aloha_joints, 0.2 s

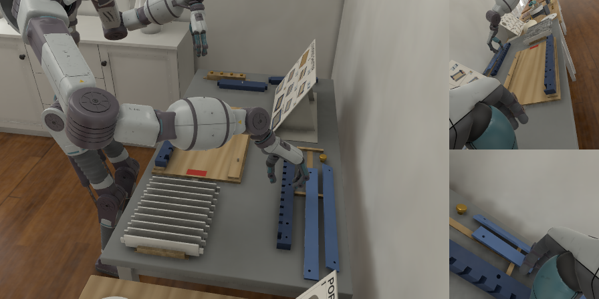R joints 72 50 -81 87 45 -50 51, 786 -304 880, -1 0 -100, 100 0 -1, 49, tips 21 23 153, 30 93 155, 6 93 154. L joints -14 40 35 128 84 -94 -50, 344 430 987, 0 -1 -100, -46 89 -1, 55, tips 22 -20 153, 30 -95 155, 6 -96 154. Torso joints 555. Base. Camera 757 -1329 1736, -13 80 -59, 99 16 0
[-0.236, 0.706, 0.613, 2.227, 1.473, -1.643, -0.881, 0.46, 0.022, -0.020, 0.153, 0.030, -0.095, 0.155, 0.006, -0.096, 0.154, 1.255, 0.879, -1.410, 1.520, 0.779, -0.867, 0.887, 0.42, 0.021, 0.023, 0.153, 0.030, 0.093, 0.155, 0.006, 0.093, 0.154, 0.555, 0.000, 0.000, 0.000]

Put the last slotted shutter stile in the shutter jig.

[-0.237, 0.705, 0.614, 2.228, 1.474, -1.643, -0.882, 0.46, 0.022, -0.020, 0.153, 0.030, -0.095, 0.155, 0.006, -0.096, 0.154, 1.241, 0.854, -1.415, 1.451, 0.772, -0.820, 0.867, 0.42, 0.021, 0.023, 0.153, 0.030, 0.093, 0.155, 0.006, 0.093, 0.154, 0.555, 0.000, 0.000, 0.000]
